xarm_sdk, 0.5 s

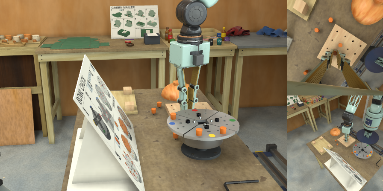R 827 113 48, 0 -1 -100, -93 -38 0, 16. Base. Camera 1117 1251 507, -11 -94 -34, -99 11 -1
arm.set_servo_cartesian([827.3, 112.6, 47.5, 179.8, -0.3, -67.7])
arm.set_gripper_position(78)
base.move(0.0, 0.0, 0.0)

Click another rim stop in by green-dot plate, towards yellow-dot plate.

arm.set_servo_cartesian([825.0, 122.2, 94.6, 179.9, -0.3, -67.7])
arm.set_gripper_position(0)
base.move(-0.1, 0.0, 0.0)
